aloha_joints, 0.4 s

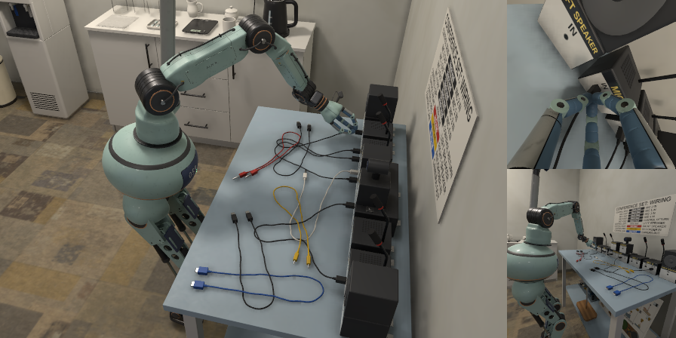R joints -40 58 84 67 -38 20, 610 375 53, 82 0 -57, 29 -87 41, 0, tips 0 -6 147, 7 5 146, -8 5 147. Torso joints 285. Base. Camera 596 -1158 1027, -20 76 -62, 97 25 0
[-0.702, 1.006, 1.471, 1.162, -0.670, 0.357, 0.00, 0.000, -0.006, 0.147, 0.007, 0.005, 0.146, -0.008, 0.005, 0.147, 0.285, 0.000, 0.000, 0.000]

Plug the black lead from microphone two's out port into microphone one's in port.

[-0.684, 1.031, 1.418, 1.174, -0.651, 0.324, 0.00, 0.000, 0.002, 0.143, 0.000, 0.000, 0.142, 0.001, -0.001, 0.143, 0.286, 0.000, 0.000, 0.000]
